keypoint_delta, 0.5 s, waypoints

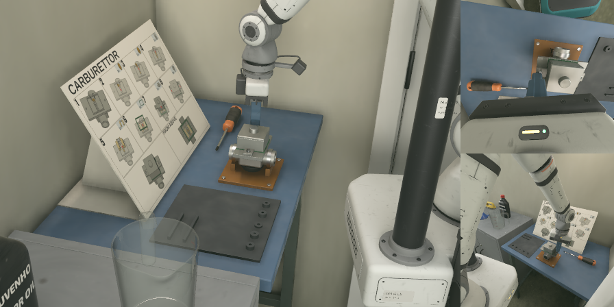R 68 612 1207, -1 100 0, -5 0 -100, 0. Base. Camera 699, 1 49 87, 100 -2 0

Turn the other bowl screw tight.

R501513500502499500498499500 B500500500
